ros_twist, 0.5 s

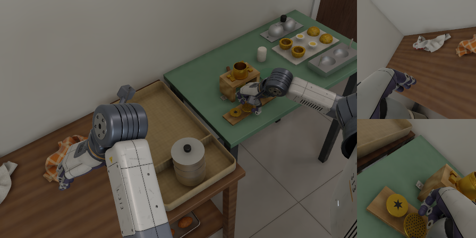R 293 -578 32, 0 -1 -100, 70 -71 1, 24, tips 16 20 107, 17 73 108, 6 45 63, -10 42 56, -22 42 51. L 638 -57 370, 0 0 -100, -100 0 0, 96, tips 15 12 123, 21 -106 124, 4 -106 125, -13 -107 122, -28 -104 102. Base. Camera 355 284 965, 16 -64 -75, -99 -13 -10

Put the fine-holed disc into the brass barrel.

right_twist: {linear: {x: -0.003, y: -0.012, z: 0.002}, angular: {x: 0.00, y: 0.00, z: 0.14}}
right_gripper: {position: 0.009}
right_thumb: {thumb_x: 0.000, thumb_y: 0.000, thumb_z: 0.000}
right_index: {index_x: 0.000, index_y: 0.000, index_z: 0.000}
right_middle: {middle_x: 0.000, middle_y: 0.000, middle_z: 0.000}
right_ring: {ring_x: 0.000, ring_y: 0.000, ring_z: 0.000}
right_little: {little_x: 0.000, little_y: 0.000, little_z: 0.000}
left_twist: {linear: {x: 0.000, y: 0.000, z: 0.000}, angular: {x: 0.00, y: 0.00, z: 0.00}}
left_gripper: {position: 0.096}
left_thumb: {thumb_x: 0.000, thumb_y: 0.000, thumb_z: 0.000}
left_index: {index_x: 0.000, index_y: 0.000, index_z: 0.000}
left_middle: {middle_x: 0.000, middle_y: 0.000, middle_z: 0.000}
left_ring: {ring_x: 0.000, ring_y: 0.000, ring_z: 0.000}
left_little: {little_x: 0.000, little_y: 0.000, little_z: 0.000}
cmd_vel: {linear: {x: 0.000, y: 0.000}, angular: {z: 0.000}}
